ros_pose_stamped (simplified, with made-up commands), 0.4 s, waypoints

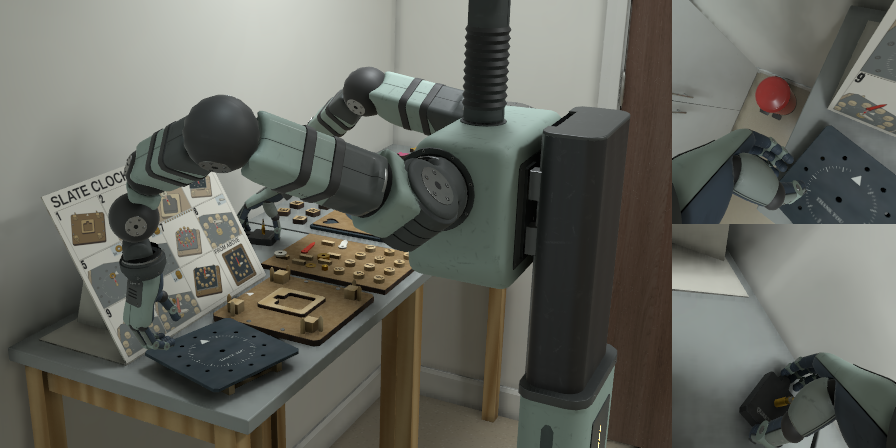R 657 -295 17, 0 -1 -100, 98 22 -1, 67, tips 13 0 104, 18 79 105, 3 79 105, -10 76 102. L 431 306 103, -17 -68 -71, -18 -69 71, 23, tips 13 -22 105, 18 -57 105, 3 -57 105, -10 -58 102. Base. Camera -424 1337 741, 45 -83 -34, -88 -48 0
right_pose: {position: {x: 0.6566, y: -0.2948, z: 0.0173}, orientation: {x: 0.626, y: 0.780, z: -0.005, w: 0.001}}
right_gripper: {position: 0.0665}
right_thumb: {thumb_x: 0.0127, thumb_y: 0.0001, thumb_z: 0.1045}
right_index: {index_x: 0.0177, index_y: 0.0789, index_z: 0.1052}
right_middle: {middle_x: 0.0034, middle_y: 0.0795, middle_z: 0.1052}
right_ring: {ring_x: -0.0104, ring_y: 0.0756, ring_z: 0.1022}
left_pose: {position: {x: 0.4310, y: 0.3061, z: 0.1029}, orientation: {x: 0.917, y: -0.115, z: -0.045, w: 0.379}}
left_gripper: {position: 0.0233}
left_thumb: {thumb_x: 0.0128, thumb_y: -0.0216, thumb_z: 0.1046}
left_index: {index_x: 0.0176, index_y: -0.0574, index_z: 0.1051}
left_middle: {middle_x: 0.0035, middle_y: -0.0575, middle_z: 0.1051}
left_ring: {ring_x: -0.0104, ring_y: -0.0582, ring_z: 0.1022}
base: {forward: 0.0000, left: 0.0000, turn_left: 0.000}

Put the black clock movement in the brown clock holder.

right_pose: {position: {x: 0.6561, y: -0.2951, z: 0.0168}, orientation: {x: 0.626, y: 0.780, z: -0.005, w: 0.001}}
right_gripper: {position: 0.0436}
right_thumb: {thumb_x: 0.0137, thumb_y: 0.0241, thumb_z: 0.1035}
right_index: {index_x: 0.0174, index_y: 0.0658, index_z: 0.1060}
right_middle: {middle_x: 0.0036, middle_y: 0.0684, middle_z: 0.1052}
right_ring: {ring_x: -0.0104, ring_y: 0.0729, ring_z: 0.1022}
left_pose: {position: {x: 0.4310, y: 0.3062, z: 0.1029}, orientation: {x: 0.917, y: -0.115, z: -0.045, w: 0.379}}
left_gripper: {position: 0.0232}
left_thumb: {thumb_x: 0.0129, thumb_y: -0.0212, thumb_z: 0.1046}
left_index: {index_x: 0.0176, index_y: -0.0576, index_z: 0.1052}
left_middle: {middle_x: 0.0035, middle_y: -0.0576, middle_z: 0.1051}
left_ring: {ring_x: -0.0105, ring_y: -0.0582, ring_z: 0.1022}
base: {forward: -0.0001, left: 0.0000, turn_left: 0.000}
